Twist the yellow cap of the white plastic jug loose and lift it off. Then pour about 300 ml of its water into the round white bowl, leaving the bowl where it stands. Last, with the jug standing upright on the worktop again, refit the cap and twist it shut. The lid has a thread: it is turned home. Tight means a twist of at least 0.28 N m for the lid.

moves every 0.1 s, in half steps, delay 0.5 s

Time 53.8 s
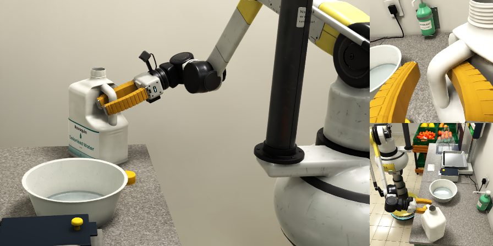C520 R451629621417535456453501588047e544535587

R531488517
R542480527
R556474537
R567470544
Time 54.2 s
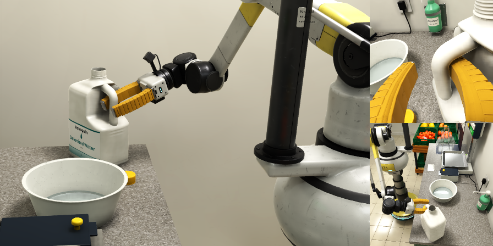C520 R456630621421535450446501584047e545537588

R570472540504498495503
R571478528512494489500
R553498496525488478509
R525524455539480465500
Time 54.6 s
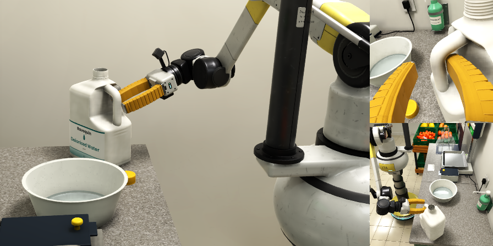C520 R465626626422535449446501584047e550535590

R502542426548476455513
R495548415551474452500
R497548416552474450505
R498548418552474450500
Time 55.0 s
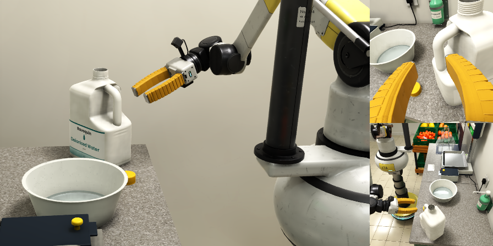C520 R478622632427546450442498582049e557526590

R495552424552474450504
R488560432551474452500
R480568455544478461500
R471574479533484470500
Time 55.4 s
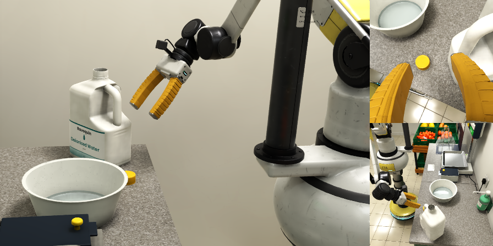C520 R479632616455581461427493568068e548510577

R468570495523490477500
R474552503515494485500
R485532502508496492500
R496514501
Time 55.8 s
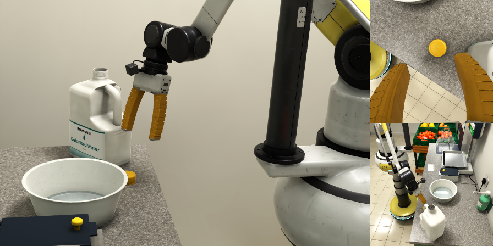C520 R476644602489599488415497553072e535506562

hold
hold
hold
R498508501
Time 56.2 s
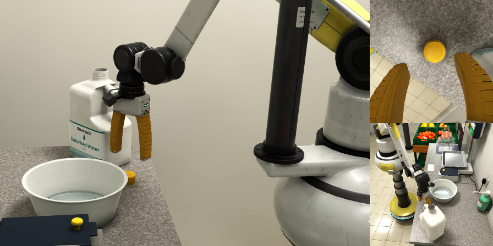C520 R471655602502600500412501548072e525516560

R496518501
R492536500499498502500
R492548500499498504500
R494554500
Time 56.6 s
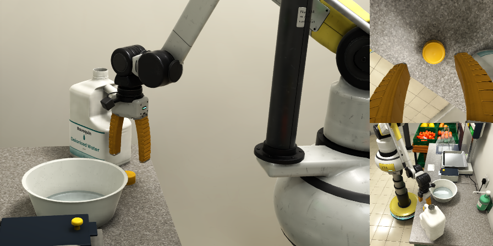C520 R471656602502600500412501548072e525516560

R498550501
R500538500
R500524500
R500510500
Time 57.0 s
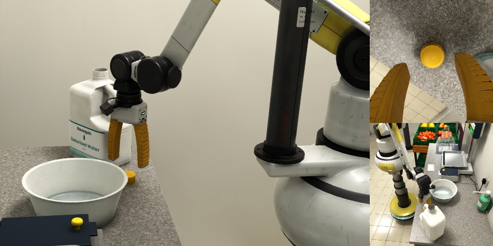C520 R470662602500600500412500547072e523522562

hold
R500500500500500500460
R500500500500500500460
R500500500500500500460
